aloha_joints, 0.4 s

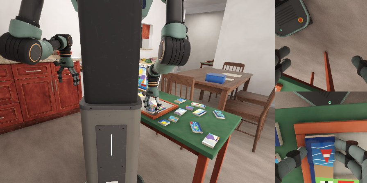R joints -34 -4 106 -6 -75 -36, 192 -234 40, -6 -6 -100, 80 59 -8, 43, tips 0 -32 146, 12 29 146, -12 29 146. L joints -23 14 125 13 -102 -110, 290 277 185, 0 0 -100, 47 88 0, 103, tips 0 61 145, 12 -59 147, -12 -59 147. Torso joints 873. Base. Camera -596 -20 422, 94 -14 -32, -13 -99 5
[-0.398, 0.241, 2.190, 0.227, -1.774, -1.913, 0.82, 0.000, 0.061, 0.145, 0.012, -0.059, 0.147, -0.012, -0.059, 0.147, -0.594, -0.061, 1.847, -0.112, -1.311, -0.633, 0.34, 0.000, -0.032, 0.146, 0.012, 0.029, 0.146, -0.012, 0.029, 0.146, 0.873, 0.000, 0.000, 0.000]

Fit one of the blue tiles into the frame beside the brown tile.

[-0.398, 0.241, 2.189, 0.227, -1.774, -1.913, 0.82, 0.000, 0.061, 0.145, 0.012, -0.060, 0.147, -0.012, -0.060, 0.147, -0.584, -0.052, 1.829, -0.105, -1.303, -0.629, 0.23, 0.000, -0.022, 0.143, 0.012, 0.022, 0.145, -0.012, 0.022, 0.145, 0.873, 0.000, 0.000, 0.000]
